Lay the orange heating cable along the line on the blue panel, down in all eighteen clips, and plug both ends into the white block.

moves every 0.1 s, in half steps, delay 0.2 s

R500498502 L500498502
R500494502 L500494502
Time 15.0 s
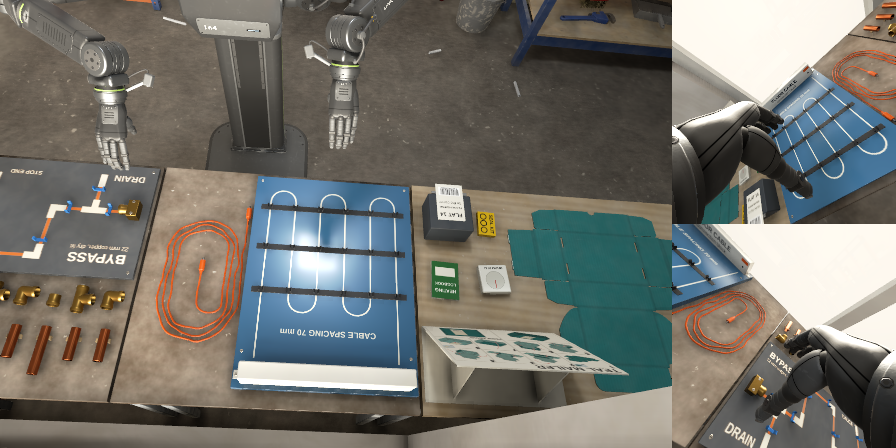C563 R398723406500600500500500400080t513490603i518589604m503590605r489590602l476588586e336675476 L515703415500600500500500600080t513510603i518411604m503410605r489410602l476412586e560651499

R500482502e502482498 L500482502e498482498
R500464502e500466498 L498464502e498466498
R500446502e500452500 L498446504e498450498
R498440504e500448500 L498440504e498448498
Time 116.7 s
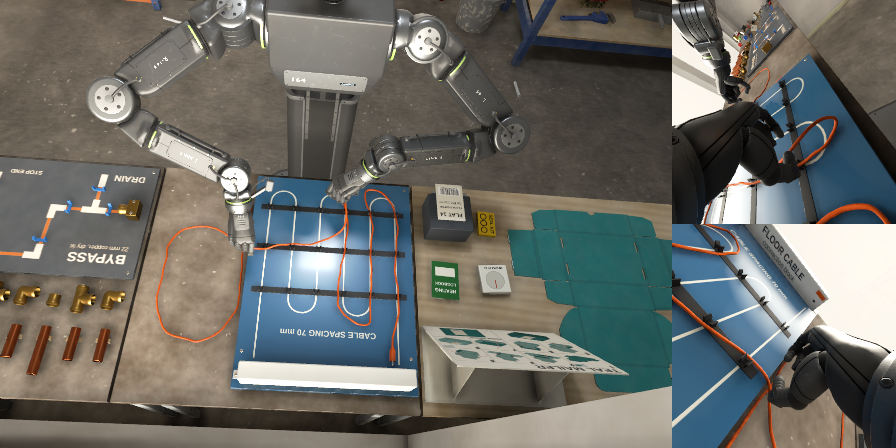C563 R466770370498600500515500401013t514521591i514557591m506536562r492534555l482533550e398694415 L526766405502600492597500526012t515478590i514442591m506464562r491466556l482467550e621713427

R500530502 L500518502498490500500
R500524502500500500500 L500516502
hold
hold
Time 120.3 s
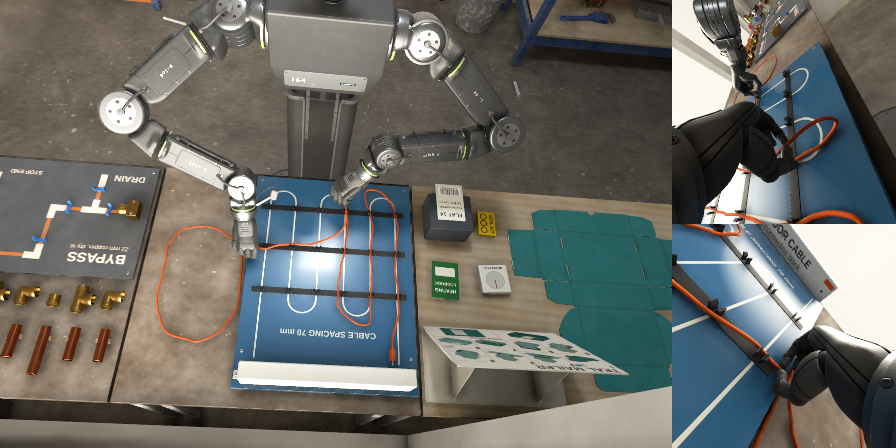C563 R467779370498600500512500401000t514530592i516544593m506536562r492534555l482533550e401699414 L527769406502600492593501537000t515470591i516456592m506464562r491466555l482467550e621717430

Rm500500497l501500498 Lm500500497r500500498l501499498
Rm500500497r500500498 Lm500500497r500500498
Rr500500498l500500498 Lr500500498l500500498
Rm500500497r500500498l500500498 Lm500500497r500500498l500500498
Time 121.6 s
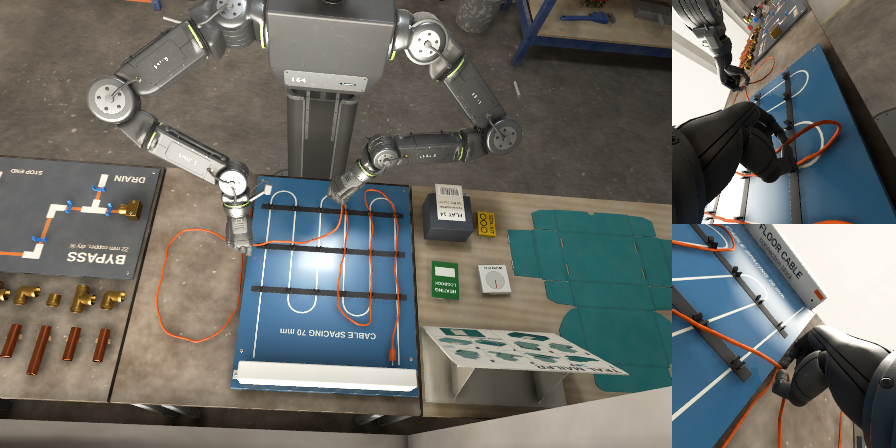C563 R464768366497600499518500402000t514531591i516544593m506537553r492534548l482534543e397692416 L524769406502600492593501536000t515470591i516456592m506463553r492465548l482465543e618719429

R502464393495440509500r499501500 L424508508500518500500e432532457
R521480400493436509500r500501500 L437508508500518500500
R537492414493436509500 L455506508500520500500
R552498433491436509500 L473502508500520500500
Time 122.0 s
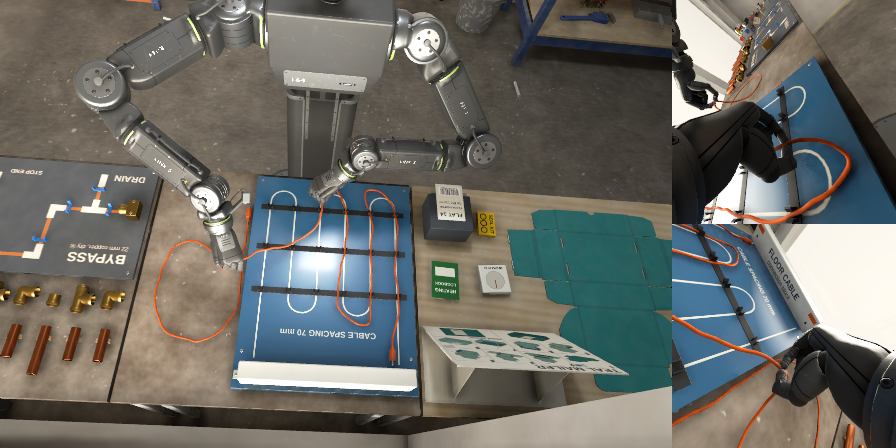C563 R460758350493600497546501411000t514531591i516544593m506537553r491535547l482535543e398681412 L511770407502600492596500528000t515470591i516456592m506463553r492464547l482465543e607726422

R568504447489436508500e574488436 L487500508500520500500
R581508459489436508500e568514449 L499500506500518502500
R597514469489436506500e569544455 L511498507500518502500
R608516476488436504500e568562463 L523496505500518500500
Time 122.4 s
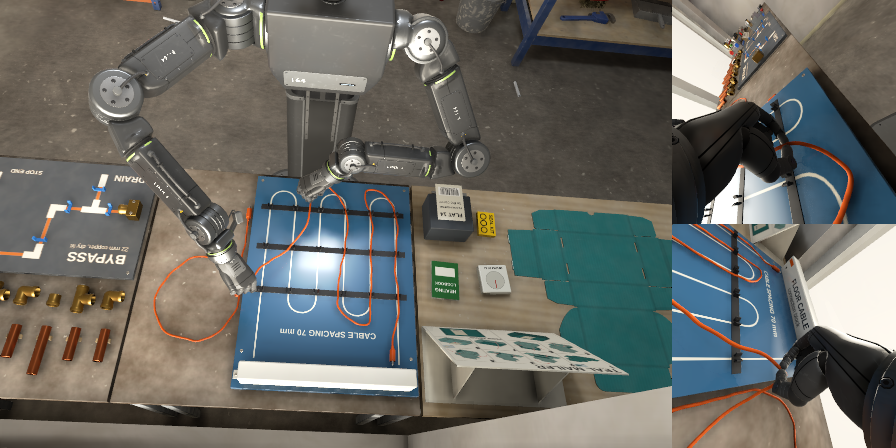C563 R467758336490599490577501436000t514531591i516544593m506537553r492536547l482535543e410674400 L504771408502600491599500516000t515470591i516456592m506463553r492464547l482465543e601727417

R614522481490440501500e576572466 L529494504500518500500
R619528482490446501500e589576468 L529494506500516500500
R613532483492456501500e595570473 L527494505500512500500
R605534486492464501500e596562479 L521496503500510500500
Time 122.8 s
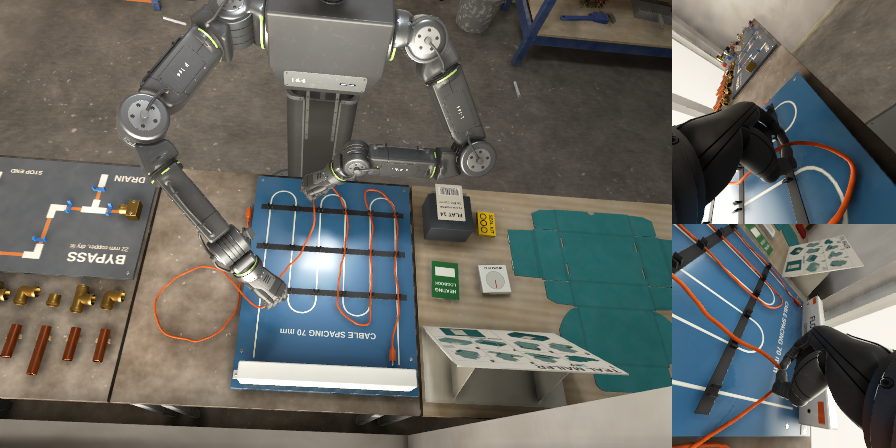C563 R485761330493598480595501469000t514531591i516544593m506537553r492536547l482535543e422683393 L507771409500600491600500505000t515470591i516456592m506463553r492464547l482465543e604724416

R585530489494474501500 L514498502
R566526493496482501500 L508498503500504500500
R542516496 L504498503500502500500
R520508499498496498500 L501498504500502500500
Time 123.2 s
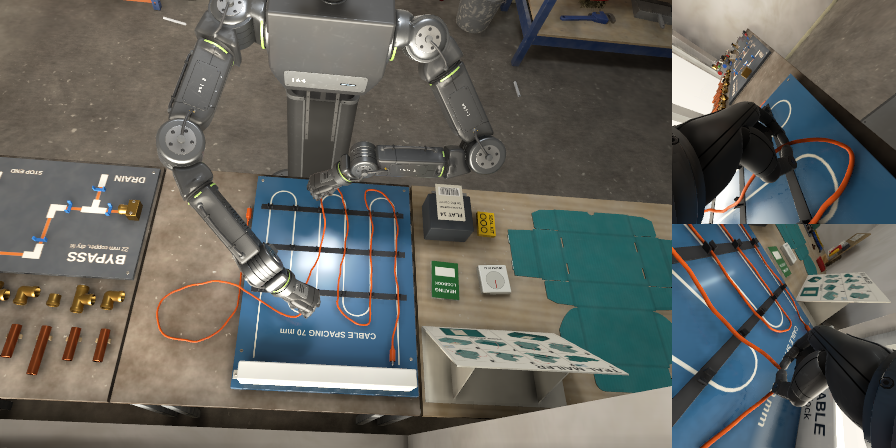C563 R504767326498597476600501492000t514531591i516544593m506537553r492536547l482535543e438694388 L511770409500600491600500498000t515470591i516456592m506463553r492464547l482465543e608720416

R506502501
hold
hold
hold
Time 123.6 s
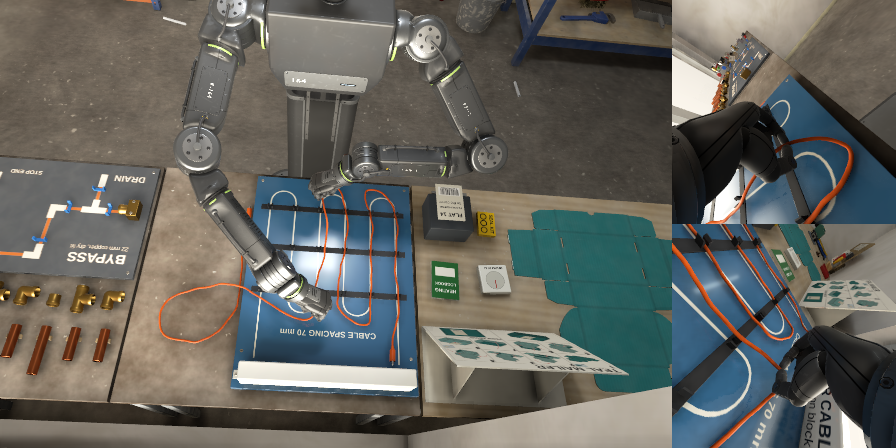C563 R510769326499597475600500497000t514531591i516544593m506537553r492536547l482535543e444697388 L512770409499600491600500497000t515470591i516456592m506463553r492464547l482465543e609720416

hold
hold
L498500502
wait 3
R500506488 L498504502
R501514476 L496510503
R501526476 L496520503
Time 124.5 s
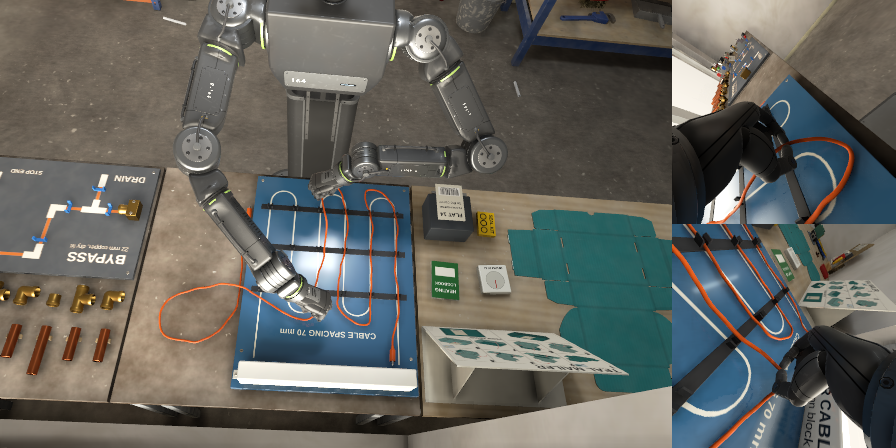C563 R510769325499597474600500497000t514531591i516544593m506537553r492536547l482535543e444697388 L512770409499600491600500497000t515470591i516456592m506463553r492464547l482465543e609720416

R500532486 L498526502
R499532494 L499530504
R500528498 L499530506
R500526500 L497528506
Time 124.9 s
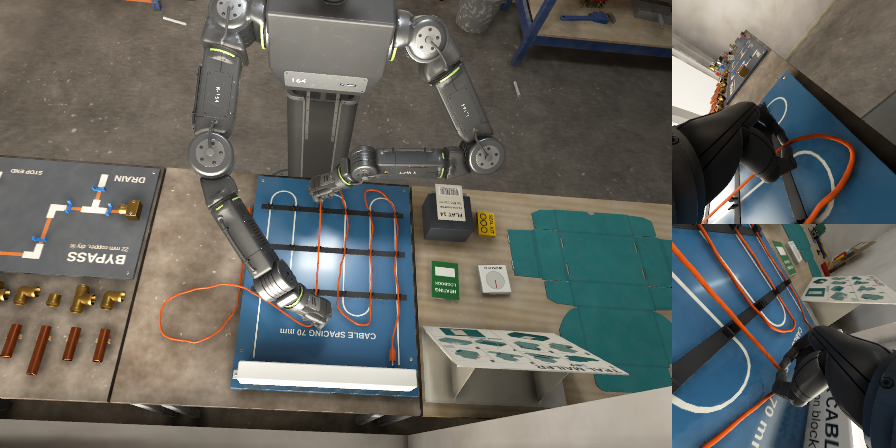C563 R510774322499597475600500497000t514531591i516544592m506537553r492536547l482535543e450702389 L511774408499600491600500497000t515470591i516456592m506463553r492464547l482465543e608721416

R500522500 L497524506
R506514501 L491516505
R512506500 L487510506
R520504501 L482504504
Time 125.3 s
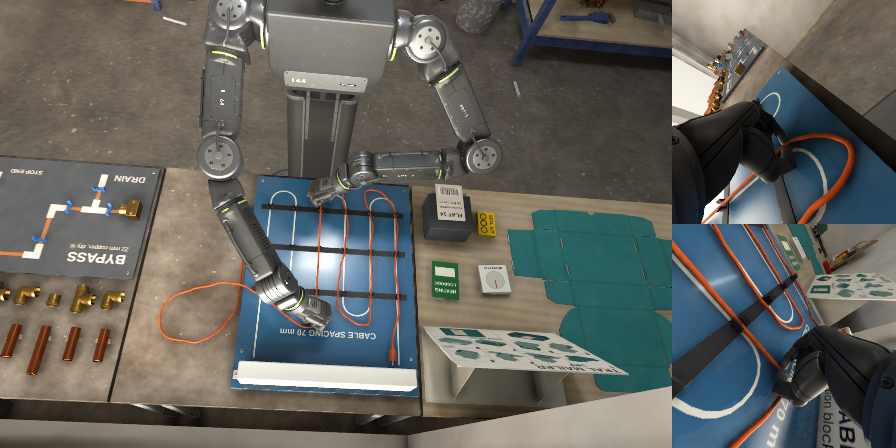C563 R511779322500597475600500497000t514531591i516543592m506537553r492536547l482535543e454705390 L511779408499600491600500497000t515470591i516456592m506463553r492464547l482465543e607722417

R520504501 L482504502
R514504500t501511495 L486504504
hold
hold
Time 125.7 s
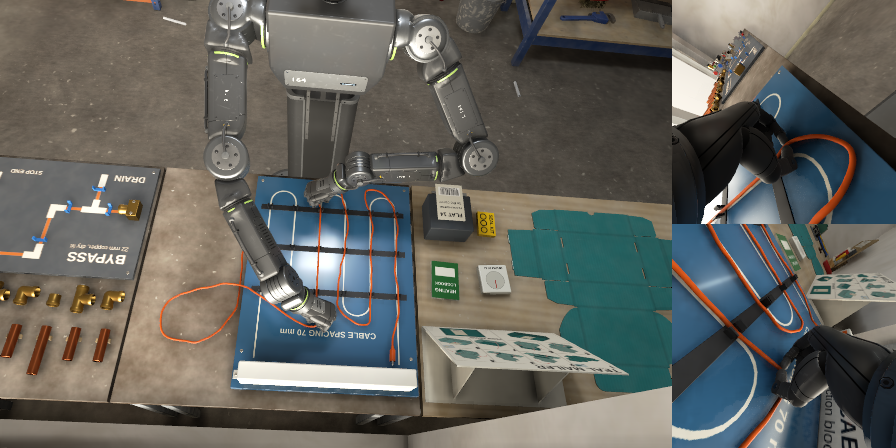C563 R513779322499597475600500497000t514530590i516543592m506537553r492536547l482535543e458706390 L509779408499600491600500497000t515471590i516457592m506463553r492464547l482465543e605724416

R500502500
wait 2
Rt501511496
Rt501507497i501497497m500500502r500500501l500500501 Lt500493497i500503497m500500502r500500501l500500501
Rt500498500i499507500m500499503r500498505l501498504 Lt500501499i499493499m500501506r500501505l501502505
Rt499493500i498514500m499499507 Lt499506500i498486500m500501507l500501505
Rt500491501i498515501m499501506r500499506l501498506 Lt500508502i498485501m500500505r500502507l501502506
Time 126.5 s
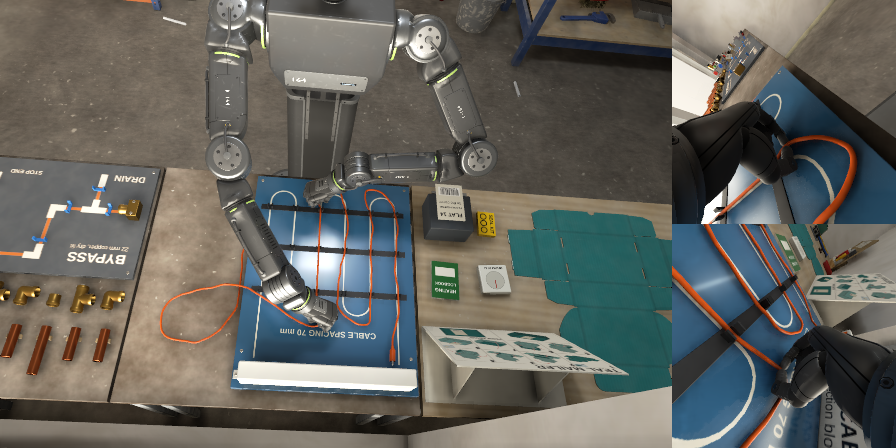C563 R514779322499597475600500497000t515530590i516543591m506537554r492536548l482535543e459706390 L508779408499600491600501497000t514472590i516457591m506463554r492464547l482465543e604724416

Rt499491501i498513501m500500503r500500504 Lt501508502i498486502
Rt500493501i499510501m500500502r500500503 Lt501506501i499490501m499500503
Ri499507501m500499503l500500501 Lt501505501i499493501l500500501
Ri500503501 L500502500
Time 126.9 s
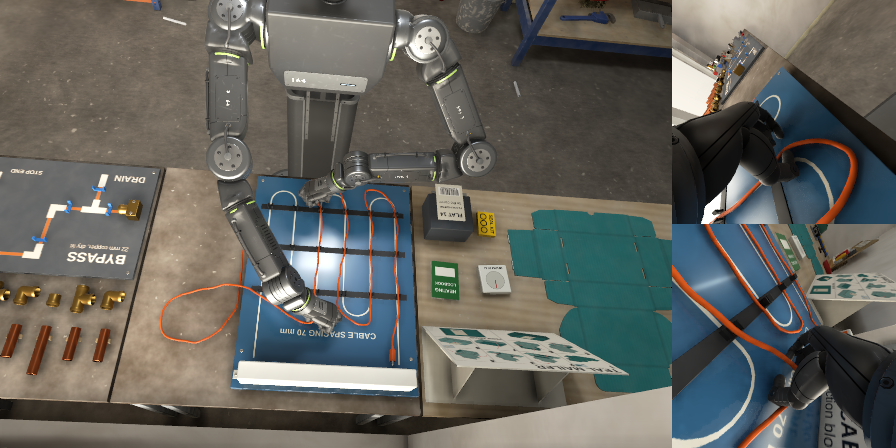C563 R514779321499597474600500496013t514522590i514557590m505537560r492534554l483533549e459706390 L508779409499600491600501497012t514478590i514443591m506463560r492467555l482467549e604724416

R491498505t500504500i500496500m500500501r500500499l500500499 L500498500t500499500i500501501
R483494508t500508498i501491498m500500497r500500497l500500498 L500494500t500494498i501506499m500500498r500499498l500500498
R483476508t501510497i502490497m500500497 L500476500t500490497i501510497m501500497r500500497
R489452508i501493498m500500497l501500498e458464485 L498454498i501508497l501500498
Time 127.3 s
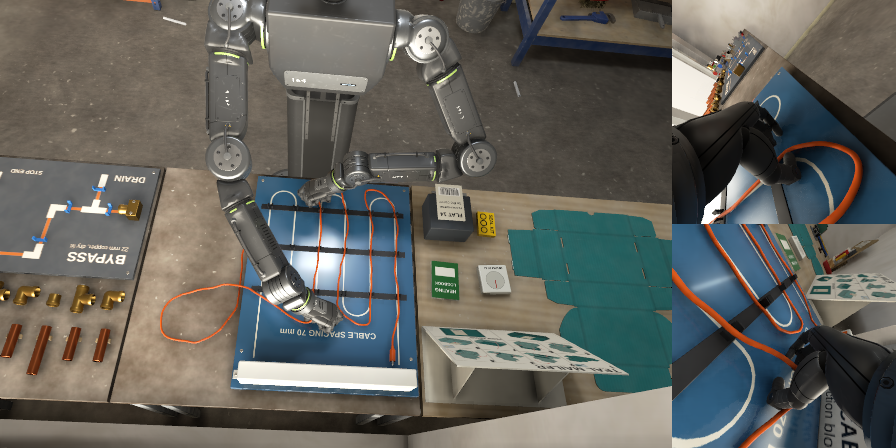C563 R514779322499597474600500497014t514521590i514559591m505536562r492534555l482533549e459706390 L508779409499600491600500497015t514480590i514440591m505464562r492467555l482467550e604724416

R483426506500502500500t500496502i499504503m500500502r500500502l500500502 L501430490498500500500i501505499m500500497r500500498l501499498
R467410510500504500500i499506503m500500502r500500502l500500502 L507416475496500501500t500507502i499495503m500500502r500500502l500500502
R443406514500506500500 L512412450494502499500m500500502r500500502l500500502
R422410518500508500500m500500502r500500501l500500501 L517416427492502499500t500507502m500500504l500500501
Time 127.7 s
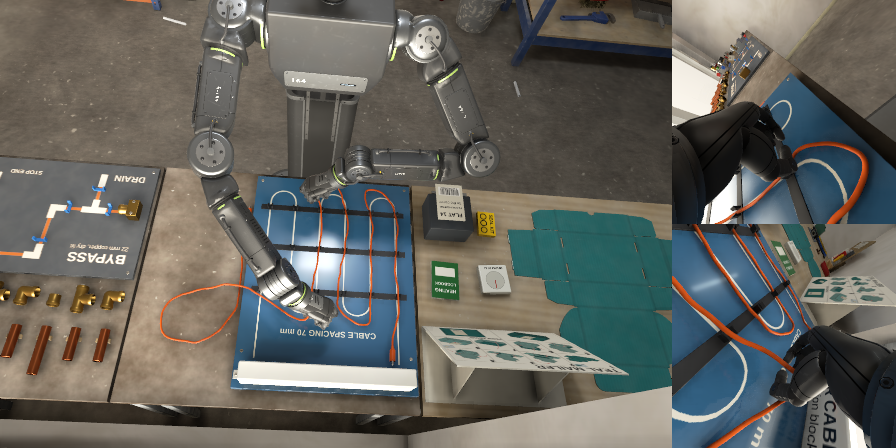C563 R511771322499597474600500496006t515526589i515554590m505536560r492534553l482533549e450701388 L508771407499600491600501497001t514470588i515449589m505464559r492466552l483467547e605722415

R406426521502510500500r500500501e399436515 L518426411490502499500r500500502l500500501
R396442522502512500500 L521440402490500501500m500500501
R386464523502514500500 L524462394488500502500
R378484524502516500500 L527480387488502502500
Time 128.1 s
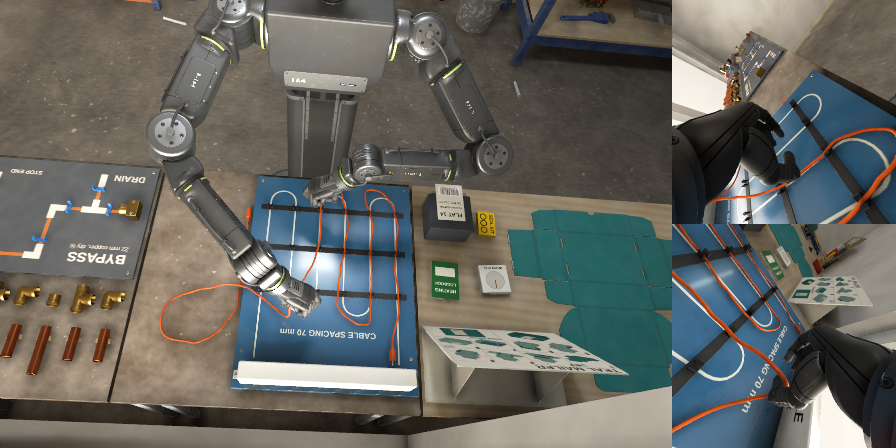C563 R497756325498597474600500491012t514522591i515557591m505536562r492534555l482533550e432688389 L511756394499599486600500496012t514478590i514443592m505464563r492466555l482467549e607713408

R374494525502516500500e414490550 L529494383488502500500
R374498525502516500500e420490553 L528498379486502500500
R376488525502514500500e426488554 L527500381486500500500
R378480526502514502500e431486558 L527502385486500500500
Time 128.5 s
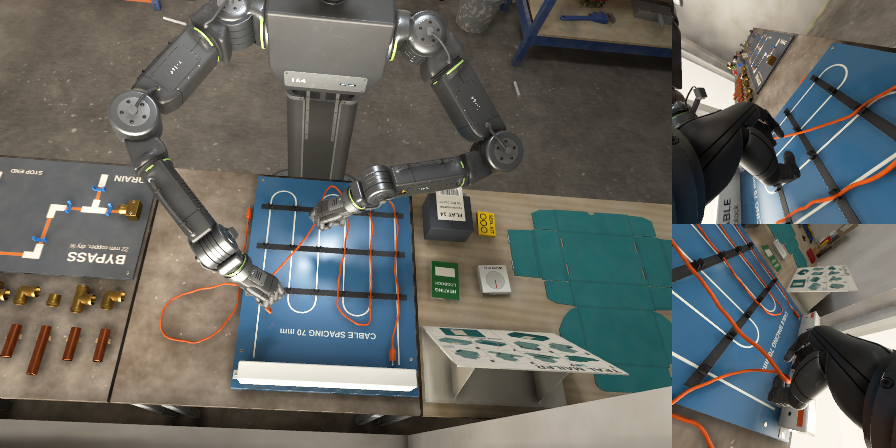C563 R476753329496597475598500481012t514522591i515557591m505536563r492534555l482533550e416683396 L516753374498598479600500495012t514478590i514443592m505464562r492466556l482467550e609706405

R384468525502514502500e435484561 L528514391486500500500
R390462523502514500500e443486558 L526528396486502502500
R402462521502512500500e454486550 L524536406488502502500
R416466517502510500500e465488541 L520538421490500501500
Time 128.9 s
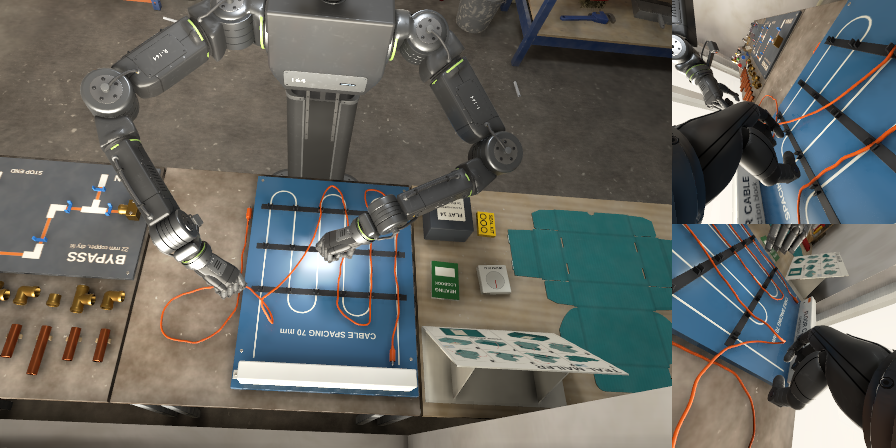C563 R455749333493597476596500473012t514522591i515557591m505536563r492534555l482533550e402680407 L520754353498596472600500494012t514478590i514443592m505464562r492466556l482467550e607703401

R435474513500508502500 L516530439492500499500
R453482510 L511524458494500499500
R475488507500504500500 L507514477
hold
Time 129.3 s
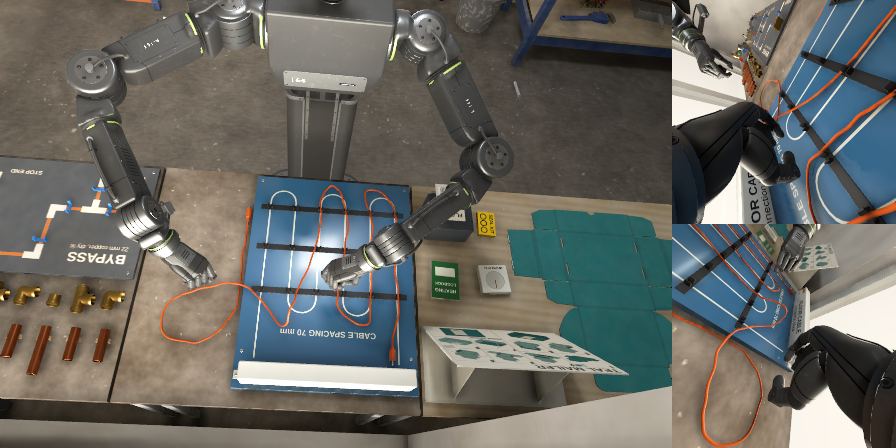C563 R441744335492597477594500467012t514522591i515557591m505536563r492534555l482533550e395678416 L524760339497594467600500493012t514478590i514443592m505464562r492466556l482467550e602705399

hold
hold
hold
L500498502
hold
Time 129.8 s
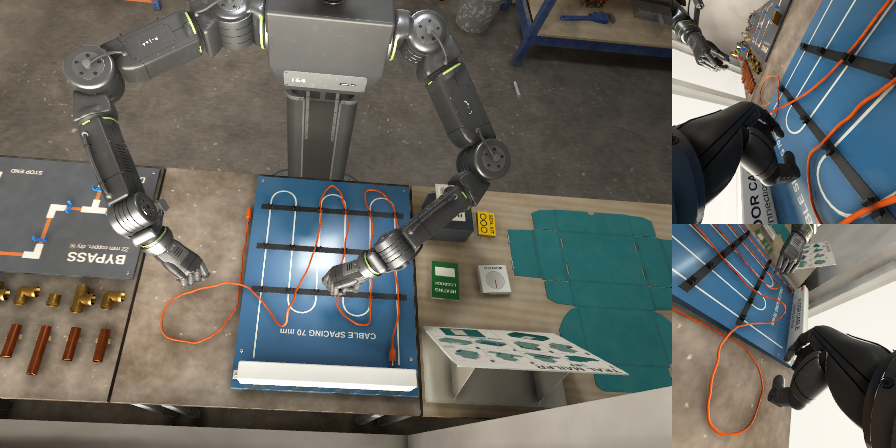C563 R438743336492597477594500466012t514522591i515557591m505536563r492534555l482533550e393678418 L524762337498594466600500493012t514478590i514443592m505464562r492466556l482467550e601706398

R503498504
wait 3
L499520496496490501500
L497542492492480501500
L497560490490476499500
L497560492490478499500
L497552496e484522504
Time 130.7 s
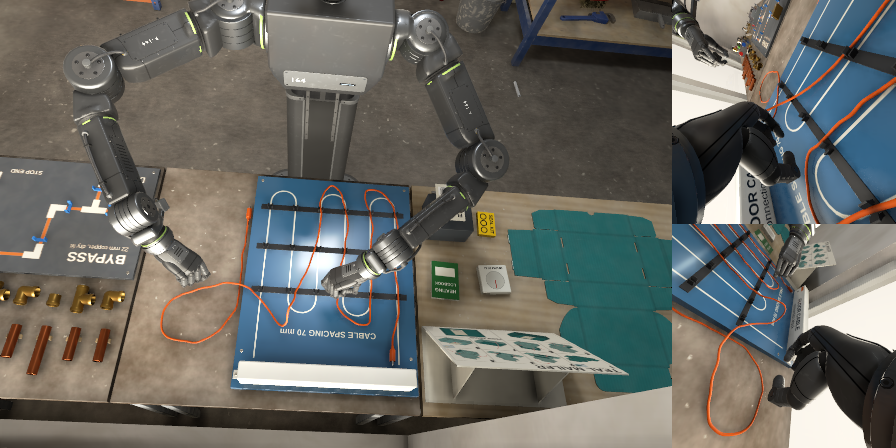C563 R438743336492597477594500466012t514522591i515557591m505536563r492534555l482533550e393678418 L524765336499593464600500498012t514478590i514443592m505464562r492466556l482467550e600707399

L498542500496492501500e486516502
R502498502 L500534502
L502528502
L502518502
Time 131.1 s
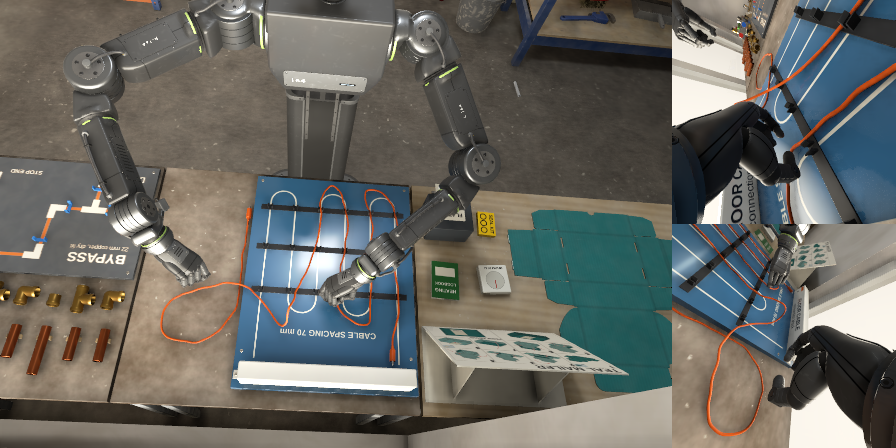C563 R438743336492597477594500466012t514522591i515557591m505536563r492534555l482533550e393678418 L523774334503592461600500508012t514478590i514443592m505464562r492466556l482467550e597712400

hold
hold
hold
hold
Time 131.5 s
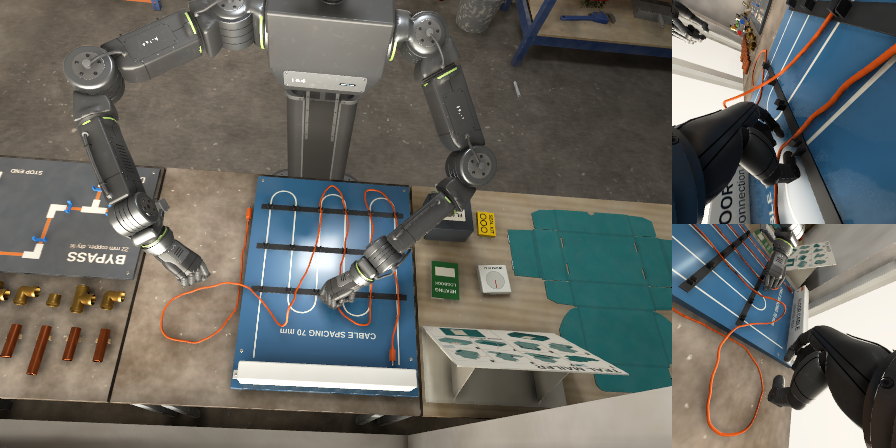C563 R438743336492597477594500466012t514522591i515557591m505536563r492534555l482533550e393678418 L523778334503592460600500509012t514478590i514443592m505464562r492466556l482467550e596713400

hold
hold
L502498502
hold
hold
Lt500495500i500505500
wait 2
Li500505500
Li500505500
Lt500499500i501505500
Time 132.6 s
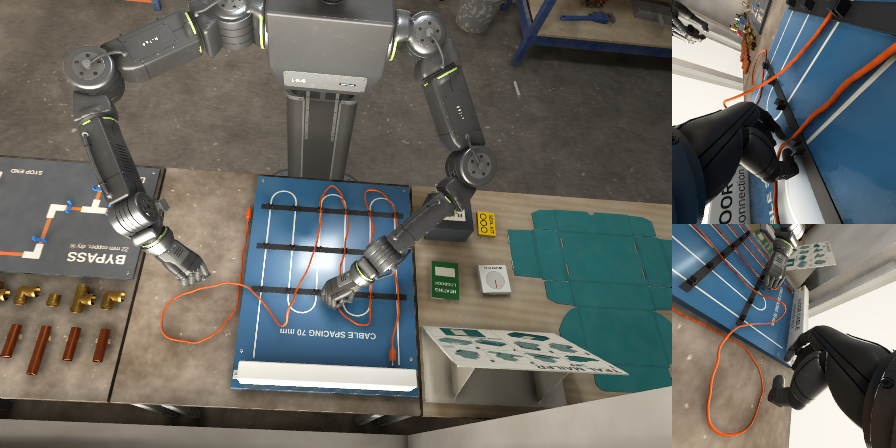C563 R438743336492597477594500466012t514522591i515557591m505536563r492534555l482533550e393678418 L523778334503592460600500509006t514474590i515447592m505464562r492466556l482467550e596713400

Lt500498500i501505500
Lt500497500i501505500
Lt500497500i500505499
Lt500496500i500505499
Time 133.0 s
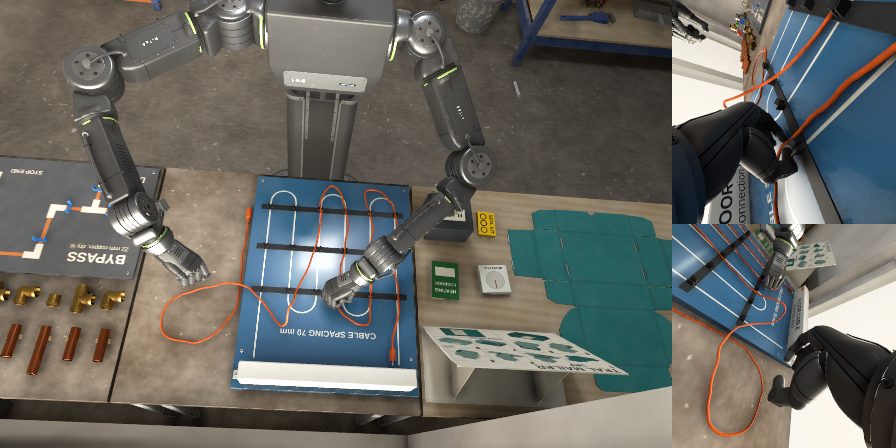C563 R438743336492597477594500466012t514522591i515557591m505536563r492534555l482533550e393678418 L523778334503592460600500509002t514473590i516452592m505464562r492466556l482467550e596713400

Lt500496500i500505499
Lt500496500i501505499
Lt500499499i500502499
Lt500495497i501505496m500500499r500500499l500500499
Lt501491495i502509494m500500497r500500497l500500498
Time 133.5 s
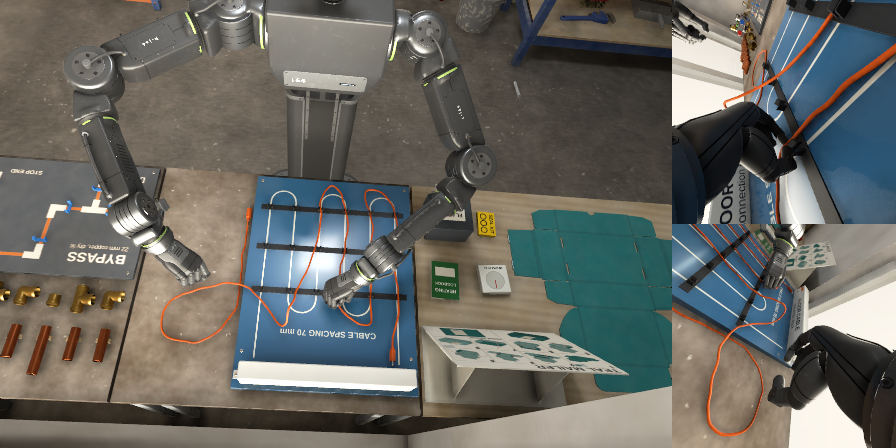C563 R438743336492597477594500466012t514522591i515557591m505536563r492534555l482533550e393678418 L523778334503592460600500509000t515470591i516456593m505464562r492466556l482467550e596713400

Lt501490495i502510494l501500498
Lm500500497l501500498
Lm500500497r500500498l501500498
Lt500492496i501508495r500500498
Lt500494498i501506497m500500497r500500498l500500498
Lt500495498i500505497r500500498l500500498
